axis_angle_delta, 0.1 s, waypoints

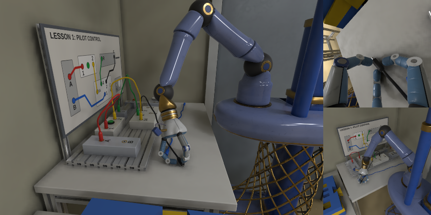R 376 330 7, -29 47 -84, 44 -71 -55, 26, tips 0 -20 133, 19 10 132, -18 10 132. Base. Camera 375 848 378, 12 -94 -32, -99 -12 -1

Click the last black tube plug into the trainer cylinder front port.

position: -0.1 -0.1 -0.2; rotation: 0.67 0.73 -0.11 0.1; gripper: 1.5; thumb: 0.0 0.4 0.0; index: -0.6 -0.3 0.0; middle: 0.6 -0.3 0.0
base: 0.0 0.0 0.0
